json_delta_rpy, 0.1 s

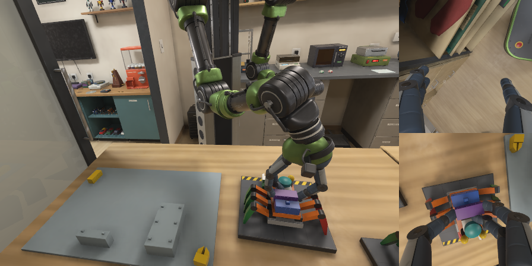R 628 -254 959, -4 -16 -99, -70 -70 15, 33, tips 0 -23 143, 12 37 147, -12 17 144. L 330 220 799, 42 0 -91, -91 0 -42, 126, tips 0 75 145, 12 -74 147, -12 -74 147. Base. Camera 841 -559 1312, -80 35 -48, 44 89 -8

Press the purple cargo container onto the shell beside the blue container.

{"right": {"position": {"x": -0.2, "y": 0.1, "z": -1.1}, "grip": 0.15}}
